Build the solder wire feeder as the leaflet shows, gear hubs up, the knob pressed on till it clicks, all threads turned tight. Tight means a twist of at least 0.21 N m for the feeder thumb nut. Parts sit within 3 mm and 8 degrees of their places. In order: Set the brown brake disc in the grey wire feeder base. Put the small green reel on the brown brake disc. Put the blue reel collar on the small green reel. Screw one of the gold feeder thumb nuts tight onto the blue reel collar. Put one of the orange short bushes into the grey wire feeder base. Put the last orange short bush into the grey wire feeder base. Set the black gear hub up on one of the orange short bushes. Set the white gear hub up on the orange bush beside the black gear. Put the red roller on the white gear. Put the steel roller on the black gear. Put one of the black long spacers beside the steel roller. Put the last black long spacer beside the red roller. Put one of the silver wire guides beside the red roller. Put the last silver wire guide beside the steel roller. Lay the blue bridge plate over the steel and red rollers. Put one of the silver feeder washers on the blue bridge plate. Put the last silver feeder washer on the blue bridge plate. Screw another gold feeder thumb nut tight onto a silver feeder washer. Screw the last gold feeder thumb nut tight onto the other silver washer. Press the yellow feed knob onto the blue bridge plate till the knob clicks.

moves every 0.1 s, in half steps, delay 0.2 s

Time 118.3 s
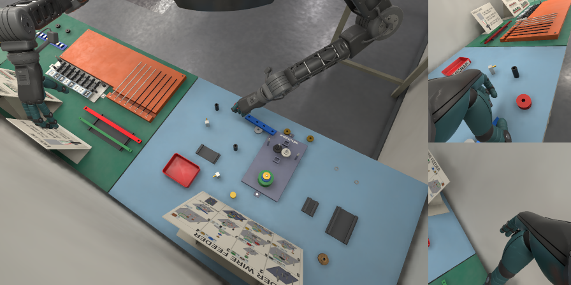C566 R372642343500600499494499400096t515488623i521606624m504606625r487607622e360630449 L506735394494598520595499531028t516483606i517423607m506457574r490459566e611656418

L485534521500502500500
L494520508
hold
hold
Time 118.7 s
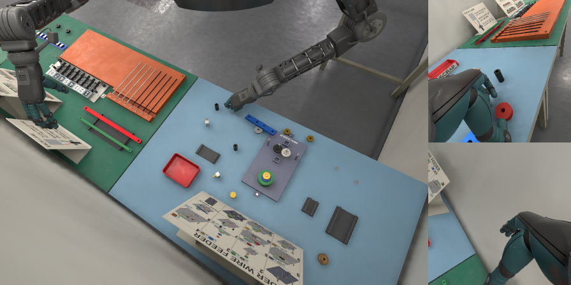C566 R372642343500600499494499400096t515488623i521606624m504606625r487607622e360630449 L501742401494598520596500530028t516483606i517423607m506457574r490459566e606660421

hold
L500500500
L498502500
L498506500
L498510500
L500512500
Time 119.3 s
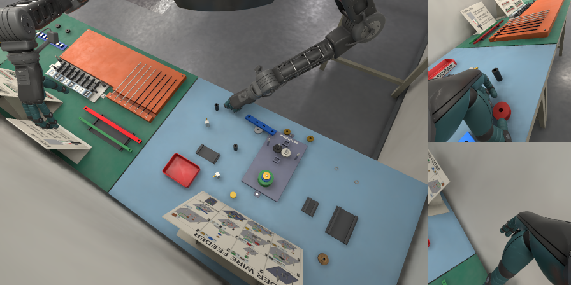C566 R372642343500600499494499400096t515488623i521606624m504606625r487607622e360630449 L501743401494598520596500529028t516483606i517423607m506457574r490459566e606660421

L500512500
L500512500
L500512500
L500512500
